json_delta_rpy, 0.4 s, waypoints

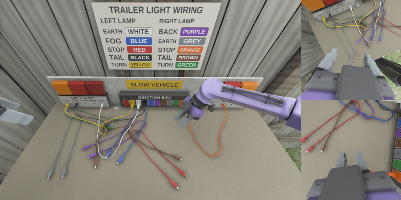R 490 -134 95, -14 48 -87, 96 29 0, 29. L 376 404 303, 32 -20 -93, -54 -84 0, 80. Base. Head 0 46. Camera 130 0 621, 69 1 -72, 1 -100 0

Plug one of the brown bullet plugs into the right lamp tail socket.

{"right": {"position": {"x": -42.4, "y": 9.9, "z": -2.4}, "rotation": {"roll": 0.0, "pitch": 0.0, "yaw": 40.6}}, "left": {"position": {"x": 0.1, "y": 0.4, "z": -0.2}}, "base": {"forward": 0.1, "left": 0.0, "turn_left": 0.0}}
